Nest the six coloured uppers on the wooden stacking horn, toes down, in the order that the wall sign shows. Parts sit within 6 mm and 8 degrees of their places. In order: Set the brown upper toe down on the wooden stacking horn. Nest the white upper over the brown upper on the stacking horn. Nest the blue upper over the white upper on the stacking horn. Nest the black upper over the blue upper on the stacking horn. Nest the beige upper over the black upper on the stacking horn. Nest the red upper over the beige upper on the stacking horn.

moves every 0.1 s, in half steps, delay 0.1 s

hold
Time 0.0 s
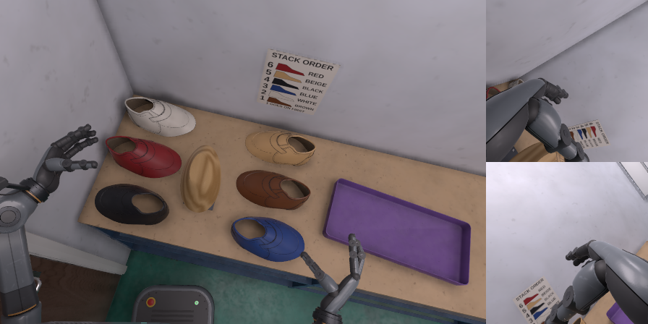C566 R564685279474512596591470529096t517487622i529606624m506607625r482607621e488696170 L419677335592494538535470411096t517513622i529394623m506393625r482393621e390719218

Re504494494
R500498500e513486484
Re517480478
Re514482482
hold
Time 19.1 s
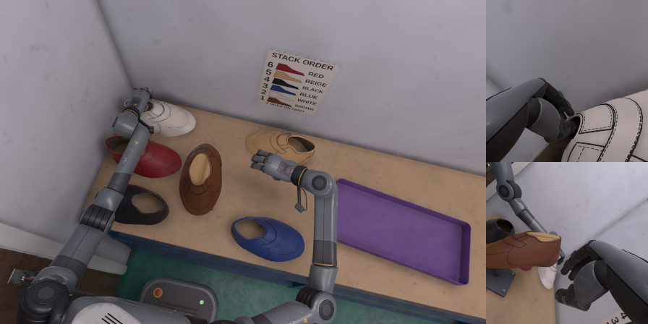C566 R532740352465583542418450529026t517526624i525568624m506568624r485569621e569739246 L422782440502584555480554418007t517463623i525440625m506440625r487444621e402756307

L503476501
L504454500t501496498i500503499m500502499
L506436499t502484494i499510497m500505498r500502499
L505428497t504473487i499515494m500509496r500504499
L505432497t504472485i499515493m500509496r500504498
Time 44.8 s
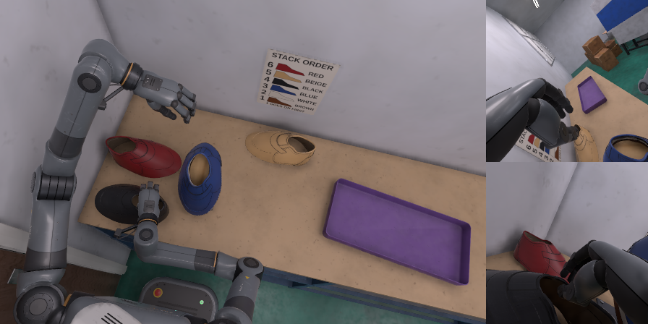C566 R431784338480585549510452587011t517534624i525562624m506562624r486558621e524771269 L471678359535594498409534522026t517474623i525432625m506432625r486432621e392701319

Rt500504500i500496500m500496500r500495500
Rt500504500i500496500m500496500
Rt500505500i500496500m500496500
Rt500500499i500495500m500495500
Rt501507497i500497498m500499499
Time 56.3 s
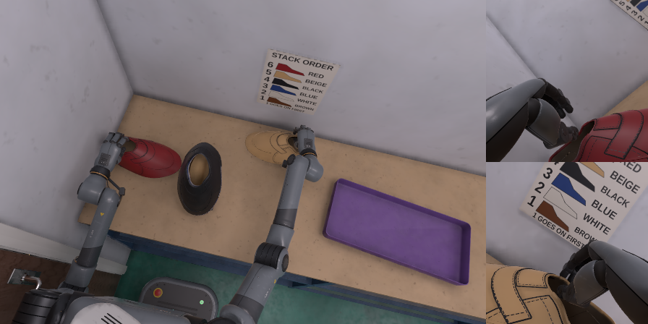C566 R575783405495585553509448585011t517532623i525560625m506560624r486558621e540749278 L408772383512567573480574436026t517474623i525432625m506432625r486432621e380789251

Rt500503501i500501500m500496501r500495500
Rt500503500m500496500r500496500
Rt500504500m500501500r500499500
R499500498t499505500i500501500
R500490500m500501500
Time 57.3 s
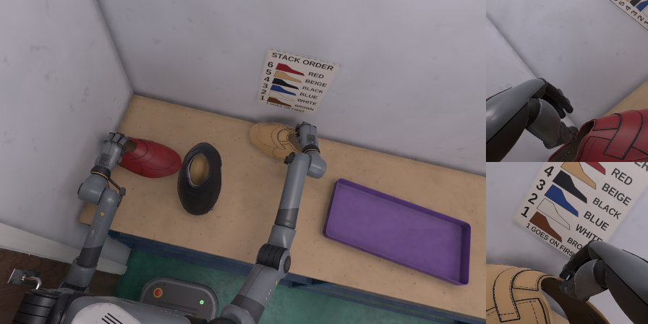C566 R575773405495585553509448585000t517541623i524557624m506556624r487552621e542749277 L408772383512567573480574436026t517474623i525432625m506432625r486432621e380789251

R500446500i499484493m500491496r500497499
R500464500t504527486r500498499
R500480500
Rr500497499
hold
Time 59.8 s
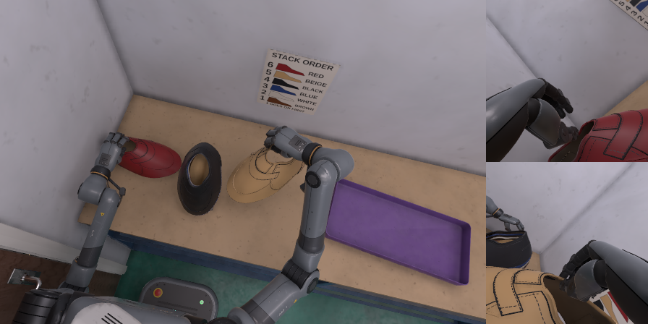C566 R534710354475591533424460552000t517542623i524557624m506555624r487551620e559739266 L408772383512567573480574436026t517474623i525432625m506432625r486432621e380789251

R418458440508466497500
R415462442508466497500
R411466444510464496500
R406472450511464495500
R404480456514466496500
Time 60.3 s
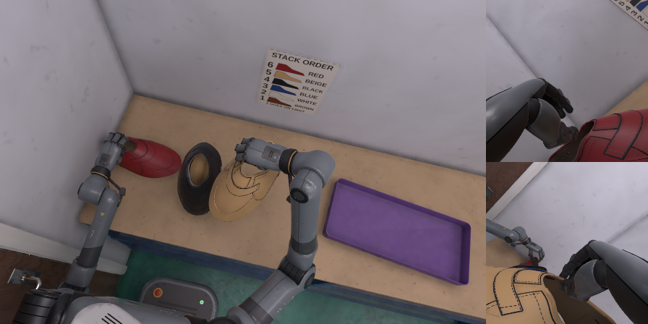C566 R512701339468589532411460522000t517542623i524557624m506555624r487551620e557738269 L408772383512567573480574436026t517474623i525432625m506432625r486432621e381789251

R400488460516468495500
R399496466517468494500
R398506476517470494500
R401518484520470495500
R408538496522472494500
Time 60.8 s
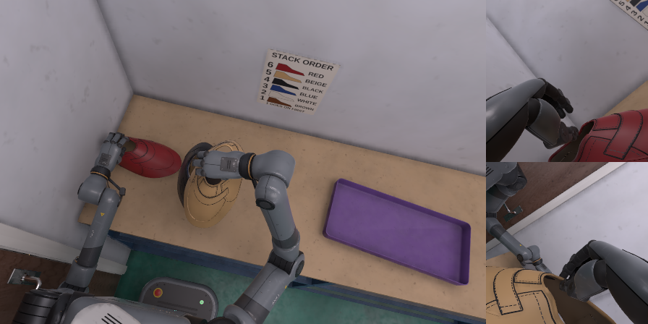C566 R488699331464586535407464492000t517542623i524557624m506555624r487551620e550739276 L408772383512567573480574436026t517474623i525432625m506432625r486432621e381789251

R419554506523474491500
R444572516521478492500
R469584522519484493500i499482492
R490586525511492495500
R503582524506496499500
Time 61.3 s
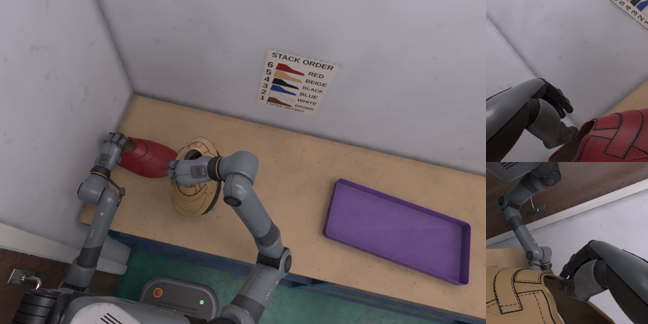C566 R469718334461581543410476464000t517542623i524557624m506555624r487551620e542748278 L408773383512567573480574436026t517474623i525432625m506432625r486432621e381789251

R506570522503500498500
R506558517t502520491i499486494m500493497r500499500
R503542512502500499500t500507497i500495498m500498499
R502530511502500499500t500499500i500501500m500501500r500501500
R501516506t500499500
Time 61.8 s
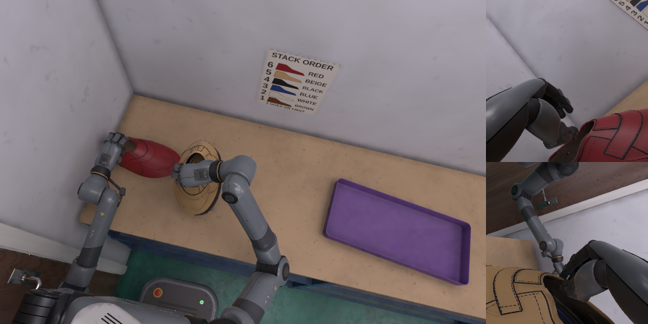C566 R470733338461580545410477463000t517541623i524557624m506555624r487551621e542756272 L408772383512567573480574436026t517474623i525432625m506432625r486432621e380789251

R500504500t500499500i500502500m500502500r500503500
R501496497t500499500i500502500m500503500r500503500
R501492494t500493500i501506500m500506500r499508500
R506484491t500491500r499508500
R510478486i500503500m500504500r499508500
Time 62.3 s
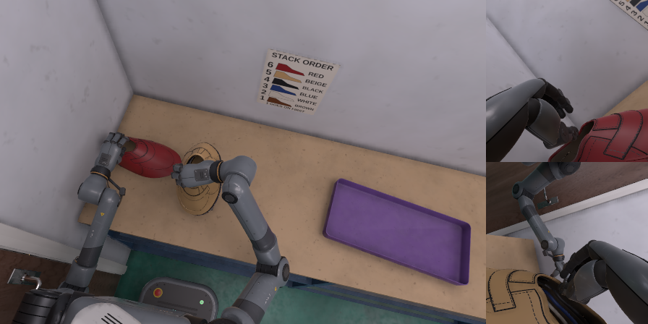C566 R471734338461581545410477463009t517536623i525562624m506560624r487557620e542757271 L408772383512567573480574436026t517474623i525432625m506432625r486432621e380789251

R516470483t500496500
R518466480r500503500
R515468482
R510476486
R505486492
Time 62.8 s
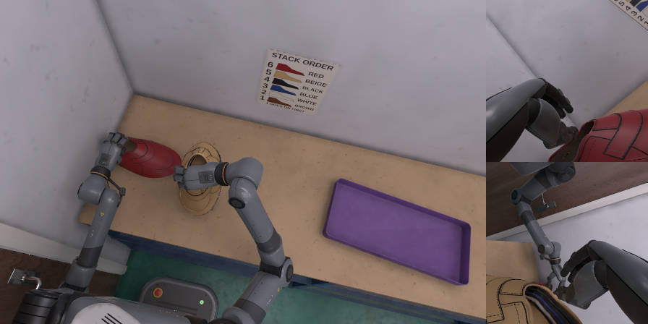C566 R474726334461581545410478463017t517530623i525563624m506563624r486564621e545754271 L408772383512567573480574436026t517474623i525432625m506432625r486432621e380789251

hold
hold
hold
R509488495t500494500i501506500m500507500r499507500 L504510510e495498508
R520476487t500488500i501512500m500513500r499511500 L505522520t500497500i500503500m500503500r500503500e492496514
R543470478500502500500t500483500i502517500m500517500r499514501 L508534532t500495500i500505500m500505500r500505500e505498520
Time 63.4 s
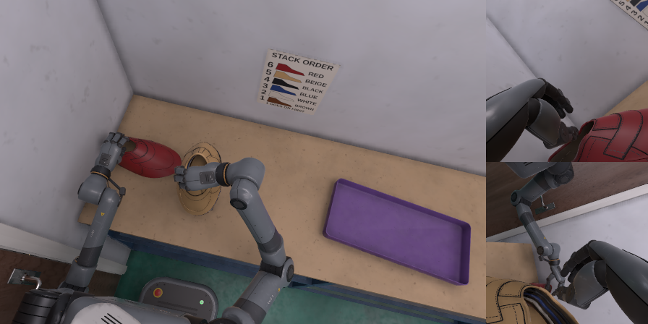C566 R475724333461581545410478463019t517529623i525564624m506564624r486565621e545753271 L408773383512567573480574436026t517474623i525432625m506432625r486432621e380789251

R563472473497504499500t500482500i502518500m500516500r499513501 L510538539m500505500r500505500e511498526
R585478474496508500500t500481500i502518500m500518500r499515501 L509536534t500496500i500505500m500505500r500505500e504496526
R597484475494510499500t500484500i501515500m500515500r499516500 L507528526t500497500i500505500m500505500r500505500e503496520
R602488479494512499500r499513499 L502520515t500498501i500505500m500505500r500505500e506500510
R602490482494514499500 L500518507t500498501i499505500m500505500r501506500e508502502
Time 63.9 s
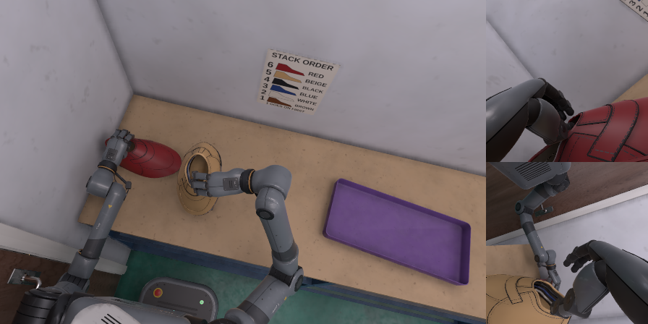C566 R491718327464581545408477467066t517506624i527588625m506588624r484585622e552751266 L410780391512567573480574436012t516466623i525438625m506438625r486438621e380788258

R592490485493516497500e543482455 Lt500497501i499505500m500505500r501506500e508502497
R580488486493516497500e544474454 Lt500496500i499506500m500503500r501506500
R561486488496512498500e533478466 Lt501495500i500501500m500500499r500505500
R541490491497508499500e524482474 Lt501494498i500505498m500503499r500504500
R520496497e516486483 L498514504499498498500t502484493i499512495m500506497
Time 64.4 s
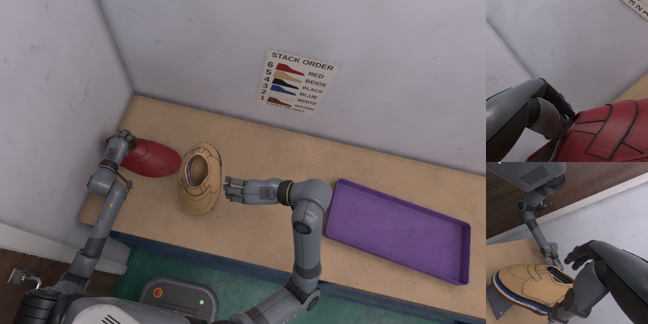C566 R517714321471584546404477482080t517498623i528595625m506595624r483595621e562748255 L411781392512567574480574436001t516461624i524443626m506442625r487447621e381788258

L497510502t504474487i499518492m500510496r500506497
L497502502t505472485i498519491m500510495r501506497
L498486501m500510496
L500462500
L506438499
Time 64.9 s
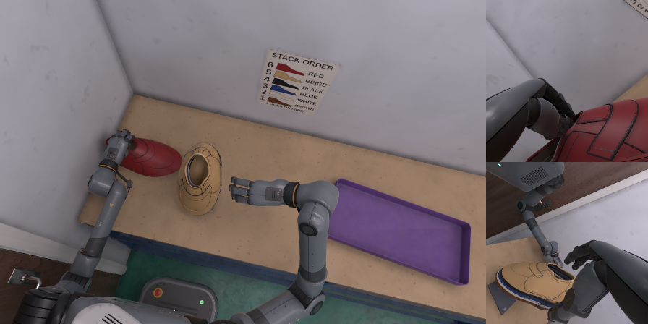C566 R519714321472584546404477483080t517498623i528595625m506595624r483595621e564746252 L410780393512567573480574435000t516458623i524445625m506445624r487449621e381788258

L508430497m500508497
L508432497
L506448499
R500500500 L504462500
L502482499
